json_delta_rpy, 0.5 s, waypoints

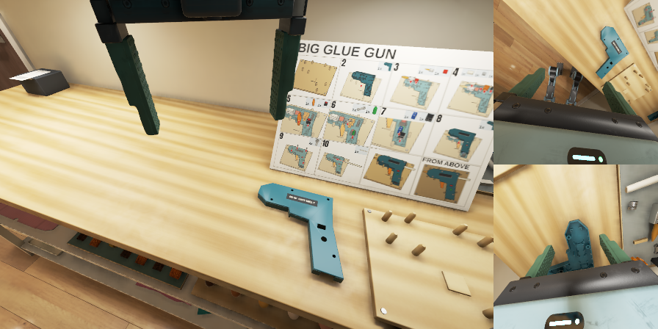R 283 -641 73, -1 0 -100, 80 -61 0, 86. L 431 -32 267, 0 0 -100, 0 -100 0, 110. Base. Head -13 41. Camera 249 -19 357, 73 -17 -66, -22 -97 0

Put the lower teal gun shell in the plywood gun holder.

{"right": {"position": {"x": 1.6, "y": -0.8, "z": -13.6}, "rotation": {"roll": 0.0, "pitch": -0.1, "yaw": -0.1}, "grip": 0.65}, "left": {"position": {"x": 0.0, "y": -0.1, "z": 0.0}}, "head": {"pan": 0.2, "tilt": -0.1}}
